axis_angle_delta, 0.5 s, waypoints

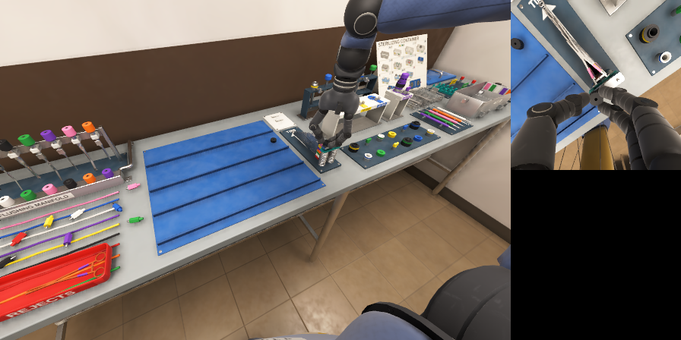R 629 -404 121, 0 0 -100, -52 -85 0, 12, tips 0 -21 176, 15 14 177, -15 14 178. Base. Head -14 44. Camera 135 -27 537, 69 -17 -70, -24 -97 0

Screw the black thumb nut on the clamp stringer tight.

position: -0.1 0.0 0.1; rotation: 0.00 0.00 -1.00 53.1; gripper: 0.0; thumb: 0.0 1.6 -0.7; index: 0.0 -1.1 -0.5; middle: 0.0 -1.3 -0.6
base: 0.0 0.1 0.0
head: 0.1 0.0
